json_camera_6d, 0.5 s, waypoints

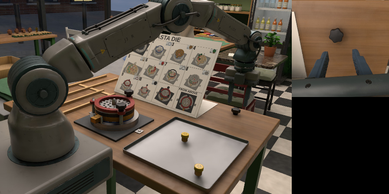R 339 15 1016, -4 93 36, 85 23 -48, 46. Base. Camera 437, 3 -93 -36
{"arm": {"position": [0.339, 0.015, 1.016], "rotation": [0.533, -0.285, 0.797, 0.845, 0.226, -0.485], "gripper": 0.046}, "base": [0.000, 0.000, 0.000]}

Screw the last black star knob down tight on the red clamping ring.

{"arm": {"position": [0.347, 0.018, 1.038], "rotation": [0.409, -0.322, 0.854, 0.912, 0.181, -0.368], "gripper": 0.046}, "base": [0.000, 0.000, 0.000]}
